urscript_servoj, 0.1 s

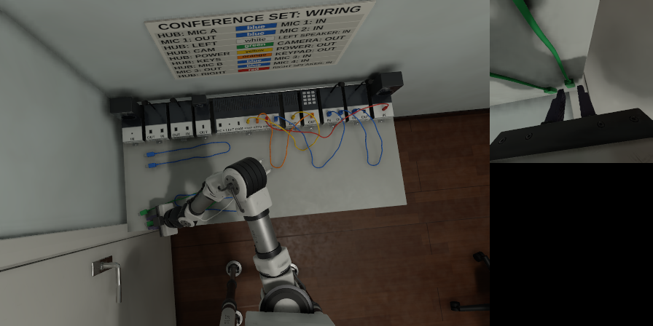R joints -16 113 -141 122 146 23 139, 420 462 28, -18 74 -64, -97 -23 0, 24. Torso joints 670. Base. Camera 489 109 1319, 13 1 -99, 4 -100 0
servoj([-0.2770, 1.9753, -2.4636, 2.1318, 2.5418, 0.3928, 2.4220])
rq_move(200)
set_torso([0.670])
set_base([0.000, 0.000, 0.0000])

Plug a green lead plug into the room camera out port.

servoj([-0.2700, 1.9425, -2.4562, 2.1198, 2.5716, 0.3917, 2.3685])
set_base([0.000, 0.000, -0.0001])
